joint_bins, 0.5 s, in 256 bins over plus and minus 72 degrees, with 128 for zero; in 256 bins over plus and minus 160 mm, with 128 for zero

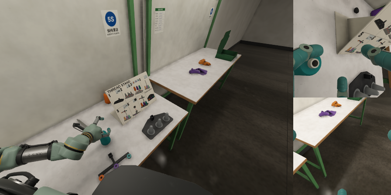R joints 52 108 -47 133 -145 40 -7, 461 -471 491, 94 -3 -34, -20 -86 -47, 142, tips 0 -82 147, 71 41 147, -71 41 147. L joints -1 73 -39 140 15 -83 -68, 404 377 174, 80 17 -57, 56 12 82, 66, tips 0 41 147, 35 -20 147, -36 -20 147. Torso joints 439. Base. Head 15 40. Camera 104 21 723, 74 20 -65, 26 -97 0

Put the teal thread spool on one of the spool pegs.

128 128 128 128 128 128 128 255 128 128 128 128 128 128 128 128 128 127 128 128 128 127 127 131 118 128 128 128 128 128 128 128 128 128 128 128 128 128 128 128
